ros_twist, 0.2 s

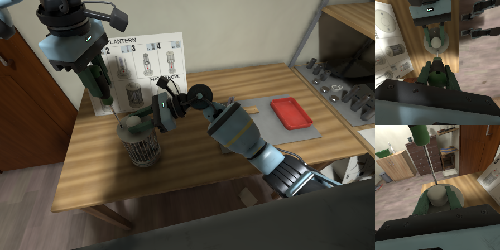R 511 75 946, 1 95 -30, 100 -2 -1, 40. L 511 113 1091, 0 0 -100, -93 38 -1, 32. Base. Head -12 52. Camera 171 -15 1339, 60 -13 -79, -21 -98 0

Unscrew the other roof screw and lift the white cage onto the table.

right_twist: {linear: {x: 0.000, y: 0.000, z: 0.000}, angular: {x: 0.00, y: 0.00, z: 0.00}}
right_gripper: {position: 0.001}
left_twist: {linear: {x: -0.004, y: -0.001, z: 0.000}, angular: {x: 0.00, y: -0.01, z: 2.09}}
left_gripper: {position: 0.000}
cmd_vel: {linear: {x: 0.000, y: 0.000}, angular: {z: 0.00}}
head: {pan: 0.00, tilt: 0.00}
